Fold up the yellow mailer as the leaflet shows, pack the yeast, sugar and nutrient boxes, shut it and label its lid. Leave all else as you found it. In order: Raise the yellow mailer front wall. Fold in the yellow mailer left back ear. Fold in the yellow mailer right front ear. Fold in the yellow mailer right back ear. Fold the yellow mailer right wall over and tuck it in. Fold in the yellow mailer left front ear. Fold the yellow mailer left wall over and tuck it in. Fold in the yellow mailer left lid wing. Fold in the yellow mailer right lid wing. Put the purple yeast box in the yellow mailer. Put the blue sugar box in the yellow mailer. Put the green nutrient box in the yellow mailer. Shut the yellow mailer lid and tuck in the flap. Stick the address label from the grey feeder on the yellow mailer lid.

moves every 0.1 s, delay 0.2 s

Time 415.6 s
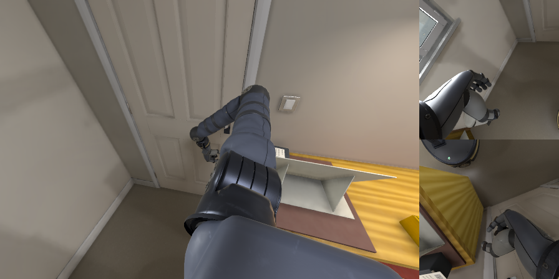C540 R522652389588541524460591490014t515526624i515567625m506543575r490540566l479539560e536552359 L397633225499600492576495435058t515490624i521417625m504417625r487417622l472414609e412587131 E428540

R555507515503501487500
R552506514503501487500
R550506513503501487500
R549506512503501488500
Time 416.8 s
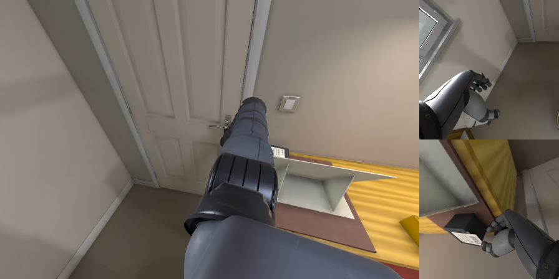C540 R571656402598500522500600500014t515526624i515567625m506543575r490540566l479539560e536562359 L397633225499600492576495435058t515490624i521417625m504417625r487417622l472414609e412587131 E428540

R500501501
hold
hold
hold
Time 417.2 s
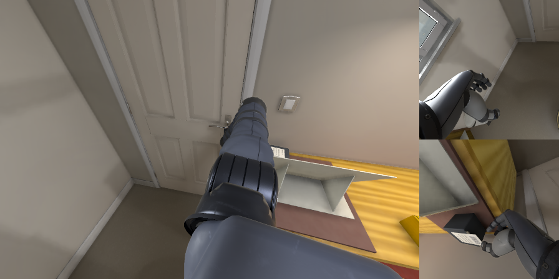C540 R571656402598500522500600500014t515526624i515567625m506543575r490540566l479539560e536563359 L397633225499600492576495435058t515490624i521417625m504417625r487417622l472414609e412587131 E428540

R509501502
R518501505
R522501506
R520501505
R517500504
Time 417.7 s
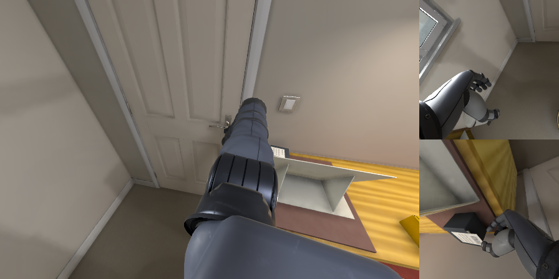C540 R575657404598500522500600500014t515526624i515567625m506543575r490540566l479539560e537563359 L397633225499600492576495435058t515490624i521417625m504417625r487417622l472414609e412587131 E428540

R515500503
R514500502
R512500502
R507499502
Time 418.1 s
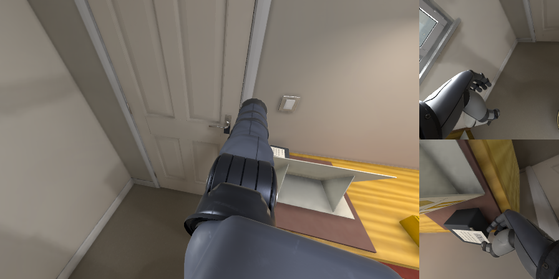C540 R583657405598500522500600500014t515526624i515567625m506543575r490540566l479539560e537564359 L397633225499600492576495435058t515490624i521417625m504417625r487417622l472414609e412587131 E428540

hold
hold
Rt500504500i500496500
Rt500505500i500495500
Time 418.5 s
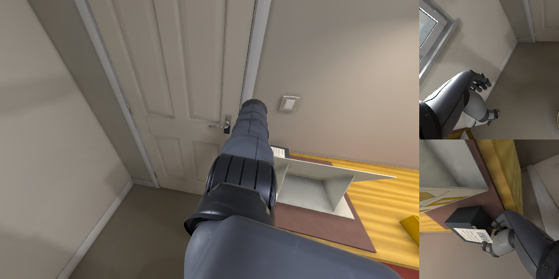C540 R585657406598500522500600500014t515526624i515567625m506543575r490540566l479539560e537564359 L397633225499600492576495435058t515490624i521417625m504417625r487417622l472414609e412587131 E428540

Ri500495500
Rt500504500i500495500
Rt500504500i500495500
Rt500504500i500495500
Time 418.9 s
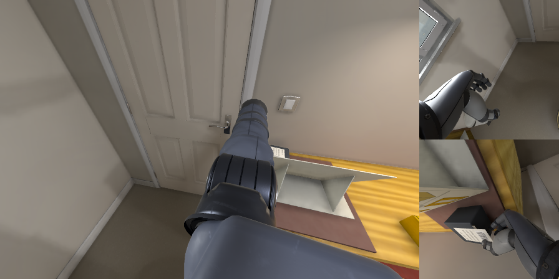C540 R585657406598500522500600500006t515531624i515562626m506543575r490540566l479539560e537564359 L397633225499600492576495435058t515490624i521417625m504417625r487417622l472414609e412587131 E428540

Rt500504500i501494500
Rt500504500i501494500
Rt500504500i501494500
Rt500504500
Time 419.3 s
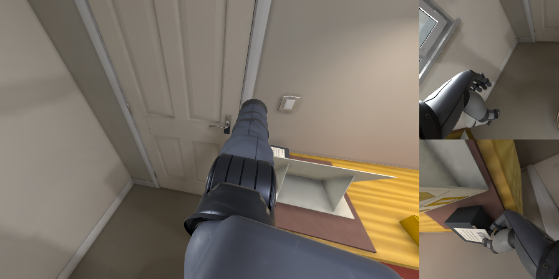C540 R585657406598500522500600500000t515536624i516555626m506543575r490540566l479539560e537564359 L397633225499600492576495435058t515490624i521417625m504417625r487417622l472414609e412587131 E428540

Rt500504500
Rt500501500
Rt501505498i501493498m500500498r500500499l500500499
Rt500507497i501491497m500500497r500500497l501500497
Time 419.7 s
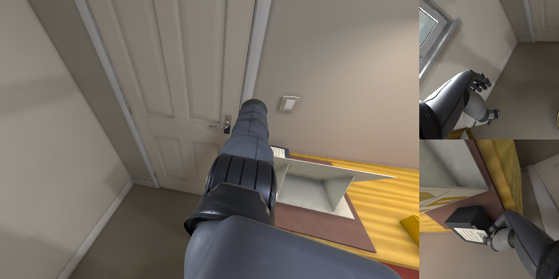C540 R585657406598500522500600500000t515539625i517553626m506543575r490540566l479539560e537564359 L397633225499600492576495435058t515490624i521417625m504417625r487417622l472414609e412587131 E428540

Rm500500497
Ri501491497m500500497r500500497
R500495500501500504500t501508498m500500497r500500497l500500498
R500489500502500507500m500500497l500500498
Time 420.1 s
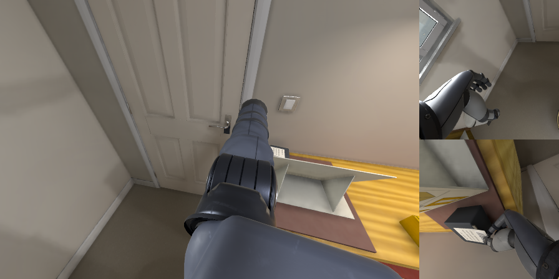C540 R585657406598500522500600500000t515539624i517551626m506543572r490540563l479539557e537564359 L397633225499600492576495435058t515490624i521417625m504417625r487417622l472414609e412587131 E428540

R498484501503500507500m500500497r500500497l500500498
R495483501502500506500i501493498m500500497l501501498
R492481502501500505500m500500497r500501498
R488481502
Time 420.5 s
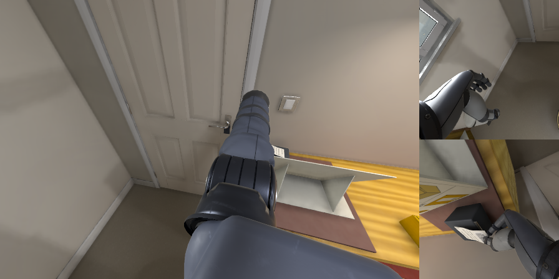C540 R584651406597508522491599504000t515539624i517550625m506543567r490540560l479540554e537554359 L397633225499600492576495435058t515490624i521417625m504417625r487417622l472414609e412587131 E428540

R482481501m500501498r500501499l500501499
R476483499500500499500e502487498
R470485496500498498500
R465488491499494497500i501494498r499501499l500500499
